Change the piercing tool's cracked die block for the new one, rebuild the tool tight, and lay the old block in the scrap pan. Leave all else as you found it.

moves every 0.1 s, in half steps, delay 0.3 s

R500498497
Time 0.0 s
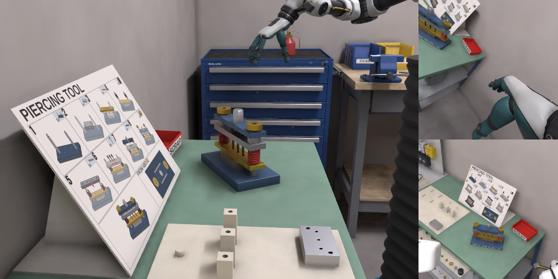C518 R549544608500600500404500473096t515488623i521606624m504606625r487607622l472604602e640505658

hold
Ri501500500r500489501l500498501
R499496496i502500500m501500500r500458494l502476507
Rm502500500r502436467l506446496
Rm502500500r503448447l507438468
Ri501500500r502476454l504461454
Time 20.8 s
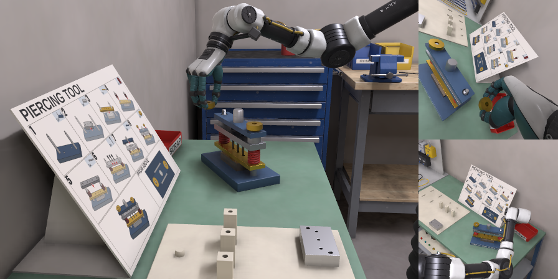C518 R495560523501600500432500427027t515525624i524567626m507567625r490541556l478542551e587527555

R504580499
R504564499
R504542499
R506526500
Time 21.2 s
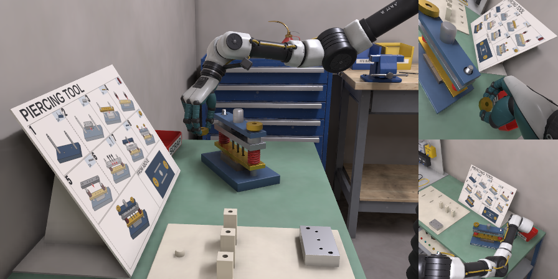C518 R492580526501600500432500426027t515525624i524567626m506567625r490543556l478542551e586530549

R503510500
hold
hold
Ri499487496m500488496
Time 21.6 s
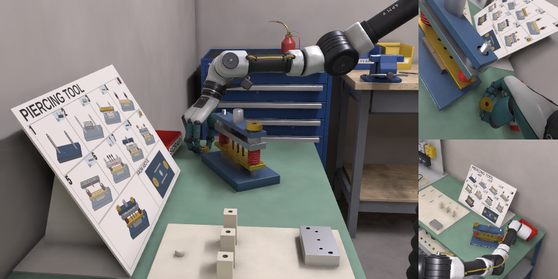C518 R492591526501600500432500427027t515525624i524567626m506567625r490543556l478542551e586531544

Rt501512497i499494498m500494498
R504494499t500499500i500501500m500501500
Rt500498500i499503500m500502500
R506490500t500496500i500504500m500504500
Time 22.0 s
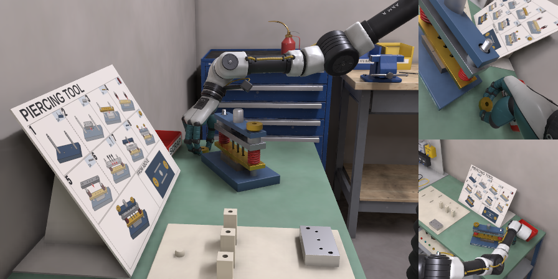C518 R492592526501600500432500427027t515525624i524567626m506567625r490543556l478542551e585531544

R506470500t500490500i500512500m500512500r500498502l500499502
R503442500t500489500m500512500r500499504l500499503
R504412499t500493500m500508500r500497505l501498506
R507394493500502500500t500498500i500502500r500499506l501499504
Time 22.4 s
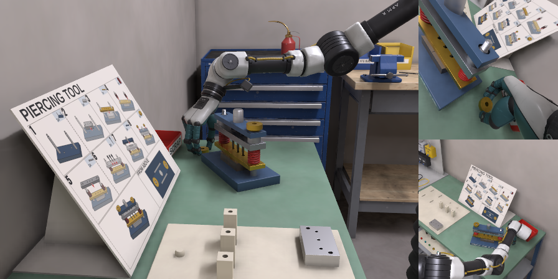C518 R492591526501600500432500427032t515522624i524569626m506570626r490543556l478542551e586531544

R517396475500510500500l500500503
R529408455500518500500t500501500r500500504l500500502
R540420435500526500500
R546426424500532500500r500500502
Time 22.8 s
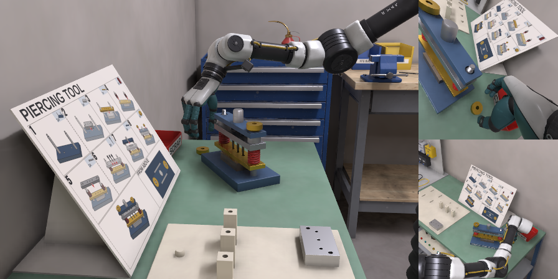C518 R492575525500600500432500427052t515513624i524580626m506581626r490540561l478540556e587530551

R549432418499532499500l501500501
R550434417499532499500r500500501
R552448413500536500500
R554464407500538500500l500499501
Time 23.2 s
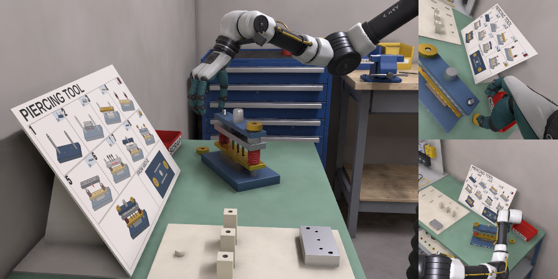C518 R499558514500600501420500440051t515514624i524580626m506581626r490540565l478540558e591533552

R556482403501538499500
R556492406501538499500
R550500417501536499500
R542504434501530499500
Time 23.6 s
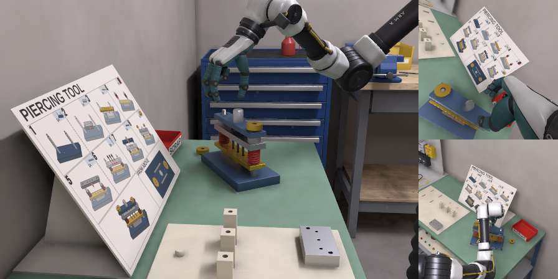C518 R510548496499600500407499462051t515514624i524580626m506581626r490540566l479540559e594542534

R529520455501518499500
R517532472
R510526487
R504510496500500500500
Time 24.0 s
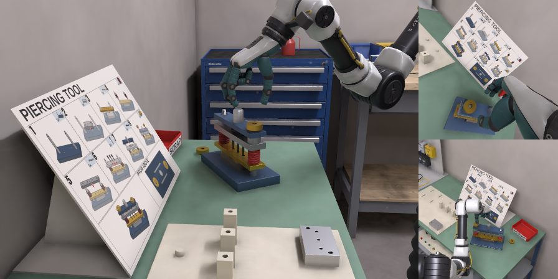C518 R520548478500600500401500488051t515514624i524580626m506581626r490540566l479539559e602547507

hold
R503496497
R504498499
R503508500
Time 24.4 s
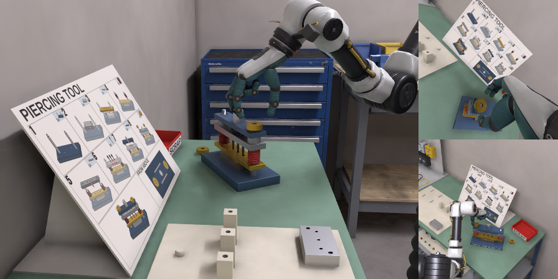C518 R522553475500600500400500491051t515514624i524580626m506581626r490540566l479539559e607549503

R500520500
R500526500
R503526500
hold
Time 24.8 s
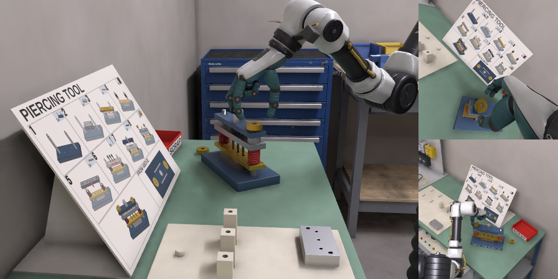C518 R522554475500600500400500491051t515514624i524580626m506581626r490540566l479539559e607549503

R504502499
hold
hold
hold
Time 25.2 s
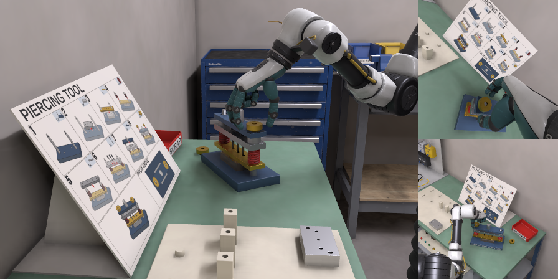C518 R522559475501600500400501491051t515514624i524580626m506581626r490540566l479539559e609551505

hold
R501496501
hold
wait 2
Rt500505500i500495500m500494500
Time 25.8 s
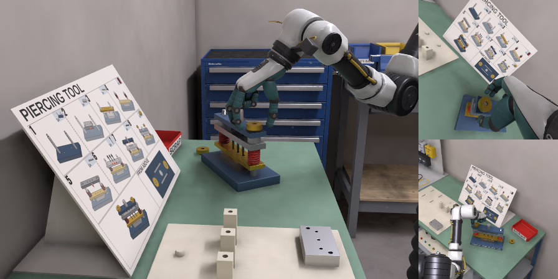C518 R521559475500600500400500491051t515514624i524580626m506581626r490540566l479539559e609551505

hold
Rt500505500i500495500m500494500
Rt500504500i500494500m500494500
Rt500504500i500494500m500494500
Rt500504500i500494500m500494500
Rt500504500i500494500m500494500
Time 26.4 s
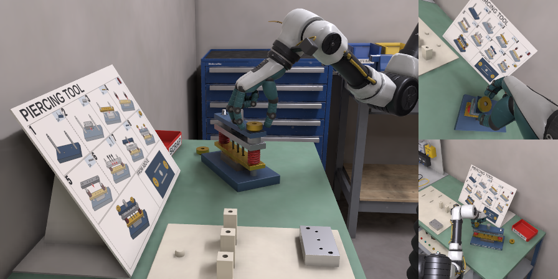C518 R521559475500600500400500491042t515518624i524575626m506575626r490540566l479539559e609551505

Rt500504500i500499500m500494500
Rt500504500m500499499
R506496500t500507499i499494499m500496498
Rt501519495i498487497m500490496r500500498l500501498
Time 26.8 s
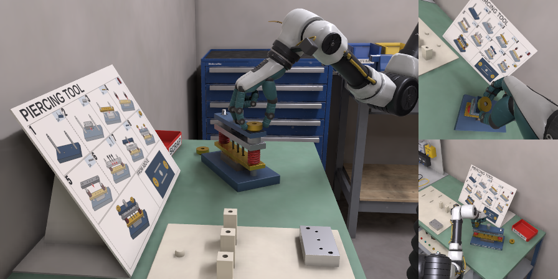C518 R521559475500600500400500491031t515522624i524569626m506568626r490540566l479539559e609551505

R503496500500494500500t502524492i498484495m500486494r500500497l501500497
R503496500500462500500t502527491i498483495m499485494l501501497
R503496500499426501500t503530489i498482494m499484493r500500497l501501497
R506496500499408501500t501533487i497481494m499483493r500500497
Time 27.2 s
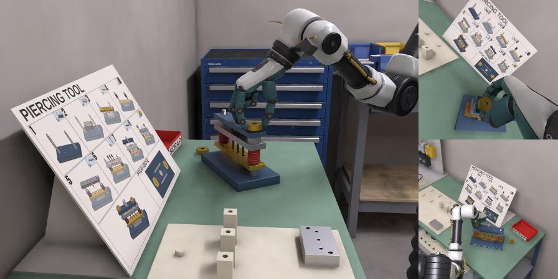C518 R521559475500600500400500490028t515525624i524569626m506567626r490540565l478539558e609551505

R503496500500402500500l500500498
R504496499500402500500t493531488i497480493r500500497l500500498
R506494497499408499500t489530488m501487494l500500498
R507494499497440500500
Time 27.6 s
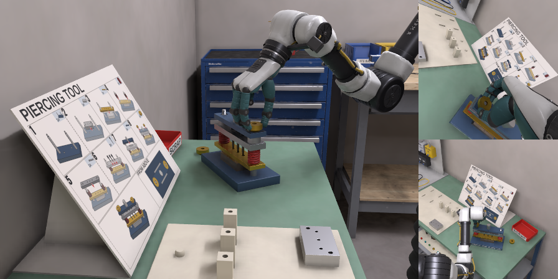C518 R521559475500600500418500443024t524527624i523568626m504564625r490540561l479540555e605551516

R506494500497476500500t490531488r500501498l500501498
Rt495531488i498482494m501483493
hold
Rt500523492i498487496m500485494
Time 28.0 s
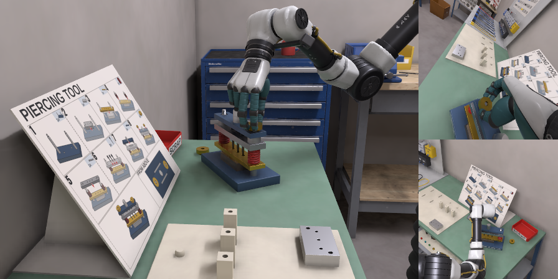C518 R522559475500600500457500410025t517526624i524567625m505567625r491540559l479540553e596545527

R500496503500510500500t501508498i499496499m500495498
R500496503501520501500t501499500i499502500m499501500r500500501l500500501
R500496503503530500500t501497500i499504500m499503500
R500496503501538499500t501495500i499505500m499504500
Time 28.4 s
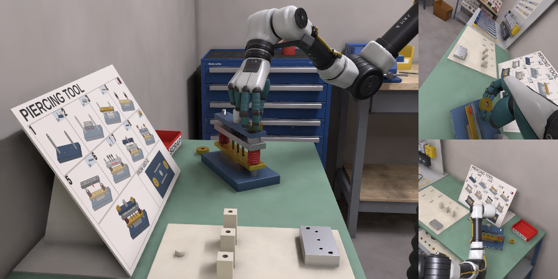C518 R522559475500600499458499409026t512526624i525566625m505568626r491541557l479541552e595544528

R501496501500548500500t501485500i499514499m500514499r500500502l501498502
R501496499501554501500t501488500i499515499m501513499l500499504
R499500493506544494500i500510500m502508500r499501504
R496502487510528487500t501498500i500501500m501501500r499500504l500500503
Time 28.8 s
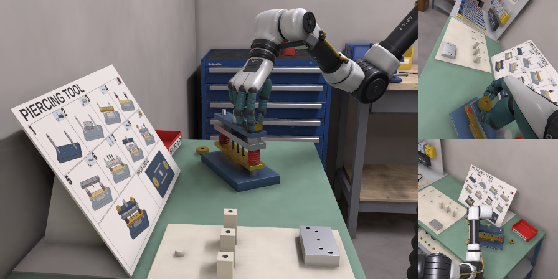C518 R521559475501600500438500422035t514522624i524572626m504572626r491541558l478541553e598547526

R490506487517514480500m501498500
R490510490521504473500r500500502l500500502
R492510491523500469500r500500502
R490508493521500470500r500500502
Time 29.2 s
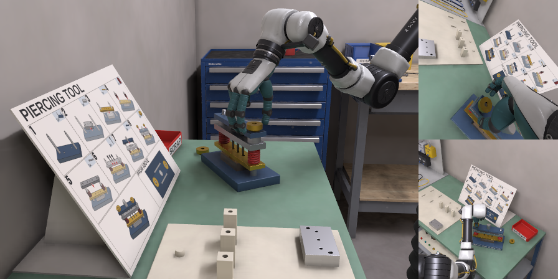C518 R521560474507600504419508442056t515512624i524583625m506582625r490541563l478540557e601548516

R473504501514500483500l501500501
R453498504r500499501
R449494488t500504500
R458494463t500508500l500499501
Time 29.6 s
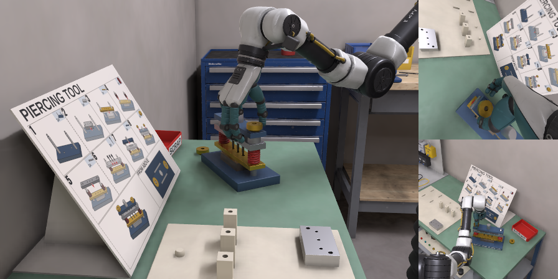C518 R518563473528594519423533446056t515510624i523582625m506581625r490541565l478540558e593539505

R491496445t502509501
R523496444t505509501
R551496469499500501500t508506501
R564496505t509500501
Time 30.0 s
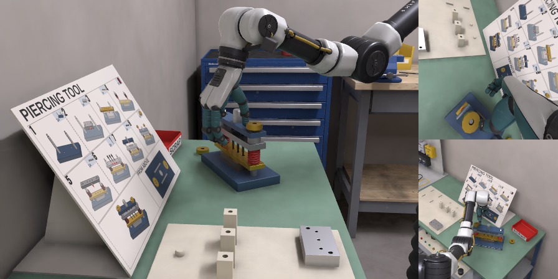C518 R509563471529594520423535446057t511509624i523582625m506581625r490540566l479539559e586529500

R544496539t503496500
R517498557t500491500
R478498549t496492500
R450498529t492494500
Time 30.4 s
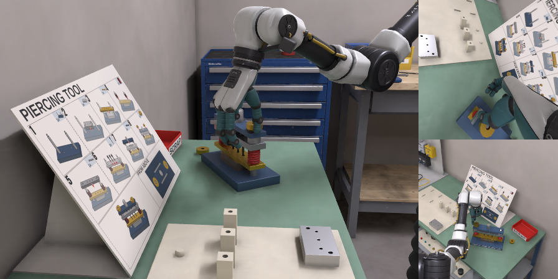C518 R518562466528594520423534445045t519521624i523582625m506581625r490540566l478539560e591534497

R443496494t490501500
R455494460t493508500
R491494442t498509500
R526494444t502508500
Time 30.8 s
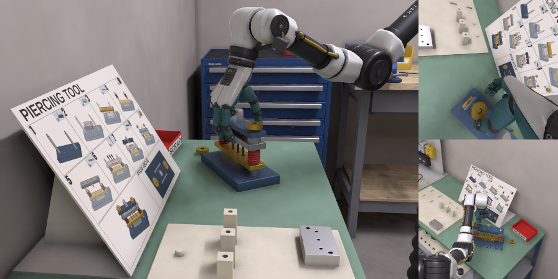C518 R513563475528594520423534446062t517504624i523582625m506581625r490540566l478539560e589534503

R551496472t505504500
R561496505t509499501
R546498539t507495501
R518500558t504487502
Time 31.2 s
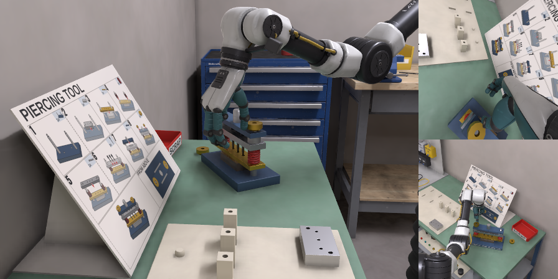C518 R512563465528594520424534445049t508518623i523582625m506581625r490540566l478539560e587529496

R480500554t498487501
R450498532t493490500
R443496494t491498500
R455496460t492506500
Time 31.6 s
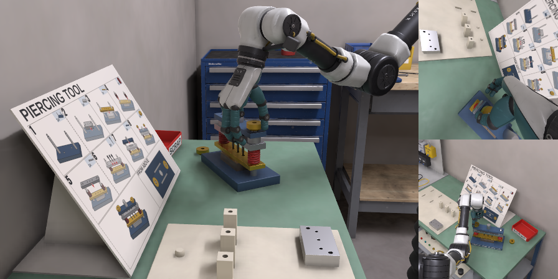C518 R519562471528594520423534446053t524514625i523582625m506581625r490540566l478539560e592537501

R489496441t496509500
R524494442t502511500
R551494469t507509501
R564496502t514503502
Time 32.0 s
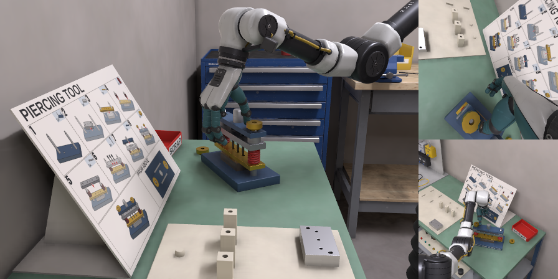C518 R509563471528594520423535446062t509504624i523582625m506581625r490540566l478539560e586529500

R548498537t511495502
R521500558t507488502
R480500554t500487501
R452498534t494490500
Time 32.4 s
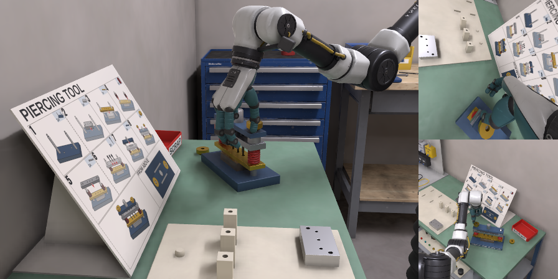C518 R518562465528594520424534445042t516524624i523582625m506581625r490540566l478539560e591533497

R442496495t492497499
R454494461t491507500
R489494441t495511500
R523494441t501511500
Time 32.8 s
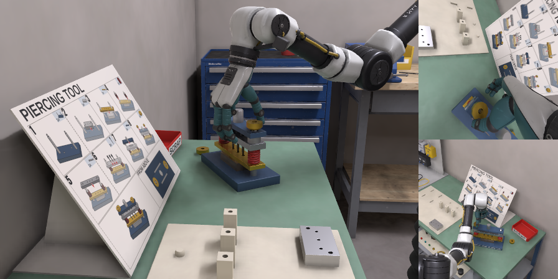C518 R514563475528594520423534446065t521502624i523582625m506581625r490540566l478539560e589534503

R551496466t507509500
R565496500t513503501
R548498537t510496501
R524500558t505490502
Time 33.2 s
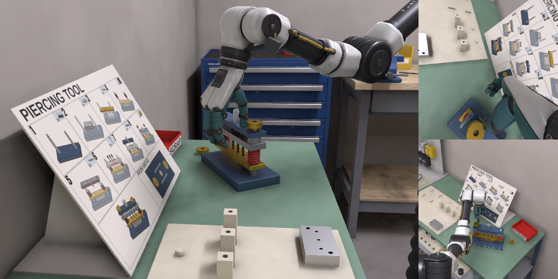C518 R511562465528594520424534445050t505517623i523582625m506581625r490540566l478539560e587528497

R507498547t500489501
R501498527t494491501
Rt494495500
Rt495499500
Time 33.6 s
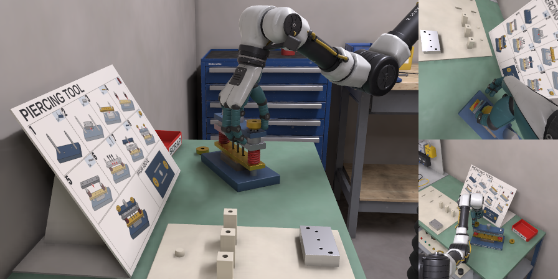C518 R520562471528594520423534446051t523516624i523582625m506581625r490540566l478539560e593537501

Rt497502500
hold
hold
hold
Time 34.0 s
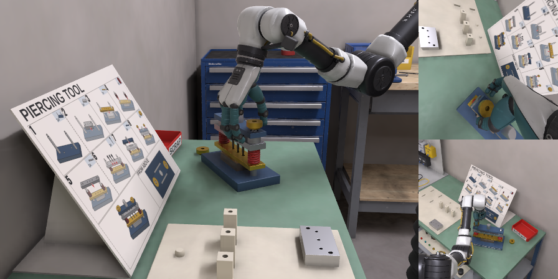C518 R519562473528594520423534446056t516510624i523582625m506581625r490540566l478539560e592538504

hold
R504496501
R503496500
hold
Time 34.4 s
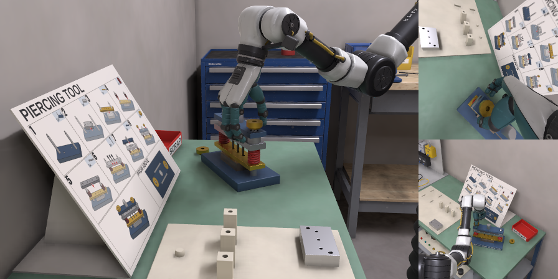C518 R520562473528594519423534446054t515512625i523582625m506581625r490540566l478539560e592538504

R503496500
hold
R489496503
R462496507
R448494498
R451494473t499505500
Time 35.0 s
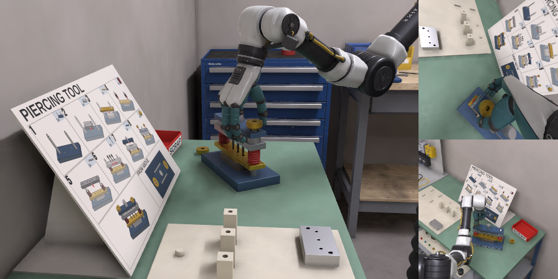C518 R520562474528594520423534446054t515512625i523582625m506581625r490540566l478539560e593538504

R474494450t501507500
R509496441t503507500
R541494456497500506500t505505500
R562492486491500511500t509502500
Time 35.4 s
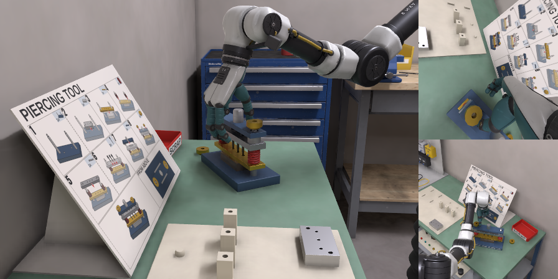C518 R510562473528594520423534446059t512508624i523582625m506581625r490540566l478539560e587530501

R558490522487500518500t506498500
R534490551484500524500t502494500
R517486557481500527500t499494500
R514482543479500530500t495496500
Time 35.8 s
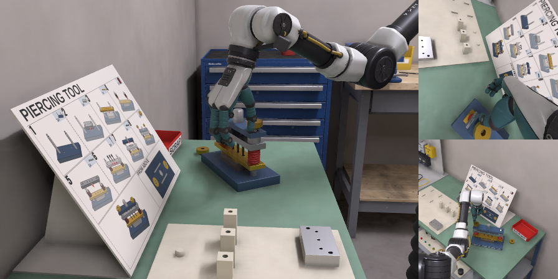C518 R515561465524595517422530444047t516520624i523582625m506581625r490540566l478539560e591534498

R520482520481506524500t495499500
R520490509490522513500
R513494504497542503500t498500500
R508496500500560500500
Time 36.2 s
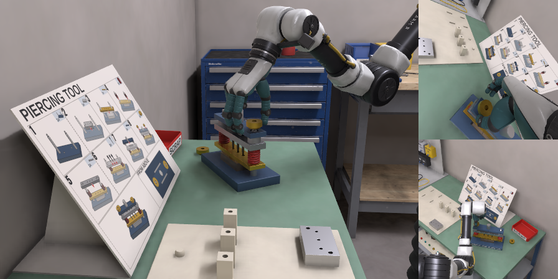C518 R519559474505600504419507442054t518512624i523582625m506581625r490540566l478539560e600547514

R504496499501556499500
R503498500503532500500
hold
hold
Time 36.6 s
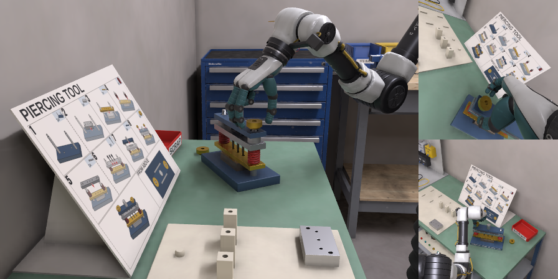C518 R522558475500600499406500467055t515512624i523582625m506581625r490540566l478539560e607551512

R503496500
hold
hold
R503496494
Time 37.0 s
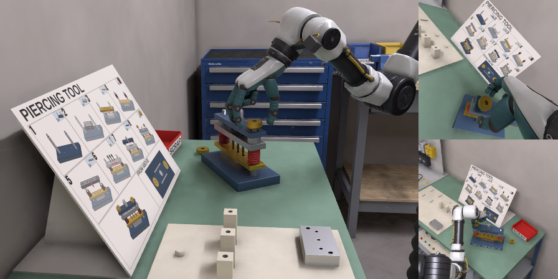C518 R522558476500600500402500480055t515512624i523582625m506581625r490540566l478539560e608551508

hold
hold
hold
Rt500506500i500495500m500495500
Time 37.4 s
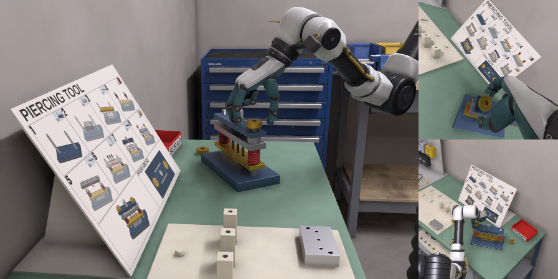C518 R522558475500600500402500480055t515512624i523582625m506581625r490540566l478539560e608551507

hold
Ri500495500m500495500
Rt500504500i500495500m500495500
Rt500503500m500495500
Rt500503500i500496500m500495500
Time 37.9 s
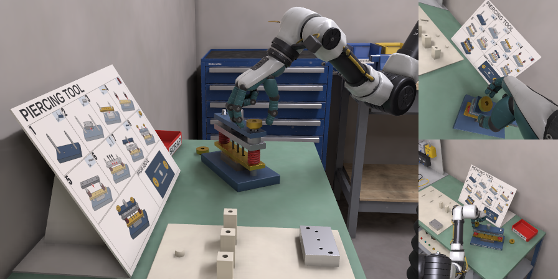C518 R522558475500600500402500480047t515516624i523578625m506578625r490540566l478539560e608551507

Rt500503500i500496500m500496500
Rt500503500i500496500m500496500
Rt500503500i500496500m500495500
Rt500503500i500496500m500495500
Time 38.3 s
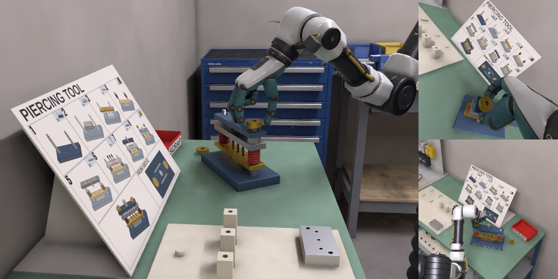C518 R522558475500600500402500480038t515520624i523573625m506572625r490540566l478539560e608551507

Rt500503500i500496500m500501500
R504496499500494500500t500504500i500501500
R504496499500456500500i500498500m500496499
R503496500500416500500t501512497i499494498m500491497r500501498l501500498
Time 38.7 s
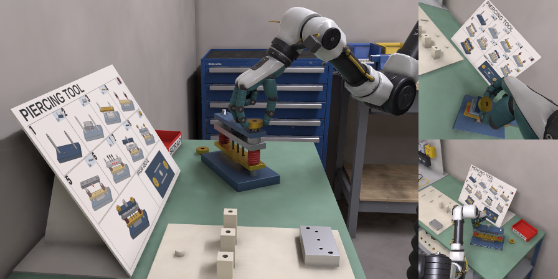C518 R522558475500600500402500480031t515523624i524569625m506568626r490540566l478539560e608551507

R503496503499396499500t501513497i499491498m500490497r500500497
R504496501499392499500t502517496i499491498m499490497l501501497
R504486499497426500500t502519494i499489497m499489496r500500497l501500497
R504476499497468500500t502521494i498488497m499488496r500500497
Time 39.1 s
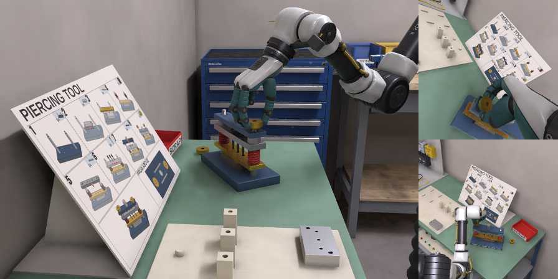C518 R522558475500600501412500452029t515524624i524569625m506568625r490540566l479539559e604550515

R507464499499492501500t502522493i498487496m500488495r500500497l500500498
R507460499r500500497l500500498
R517474500500496500500m500489496l500500498
R528492503500492500500r500501497l500501498
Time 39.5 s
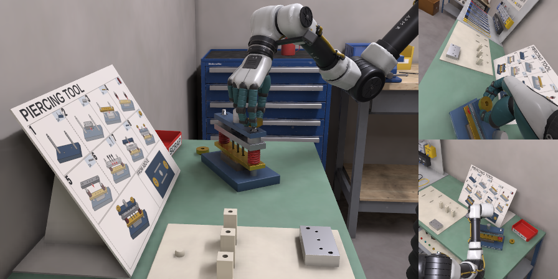C518 R522557475500600500448500414027t516526624i524568625m506567625r490540562l479539556e596545526

R555510507500484500500
R579522509499476499500
R592536511499472499500r500501499l500501498
R588550509500470500500
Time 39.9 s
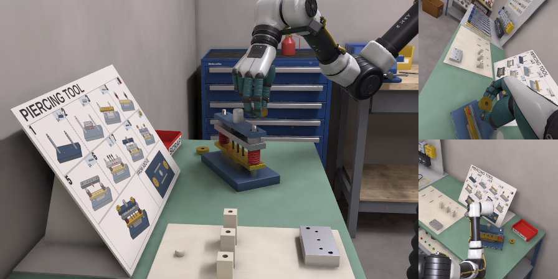C518 R525552475500600500451500413026t515526624i524568625m506566625r490540559l479540553e596544527

R569572505501478499500
R541588502r499501499l500501499
R520600500
R507598499
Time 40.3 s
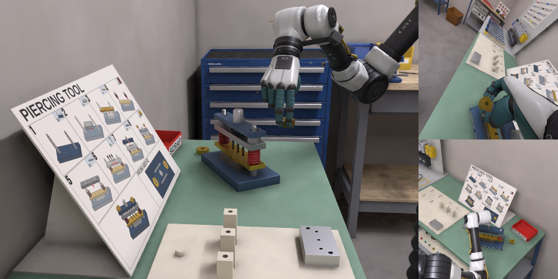C518 R542560478500600500469500405026t515526624i524568625m506566625r490541557l478541551e605550539

R501584499
R503566500
R503542500
R504526499
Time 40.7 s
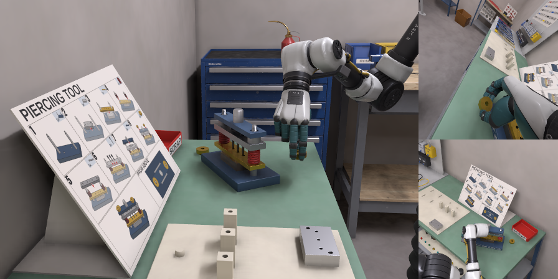C518 R547580478501600500473500404026t515526624i524568625m506566625r490542556l478542551e616556540

R501510499
hold
hold
hold
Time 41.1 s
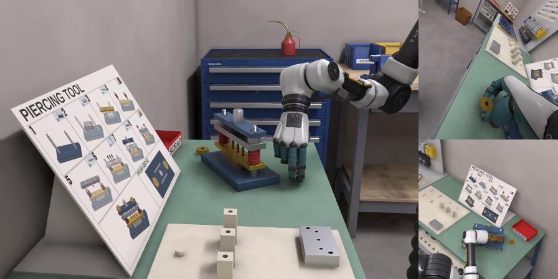C518 R547591478501600500473500404026t515526624i524568625m506566625r490542556l478542551e620558538

hold
R500496500
R500498500
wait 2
Rt500514496i499493498m500493498r500501500
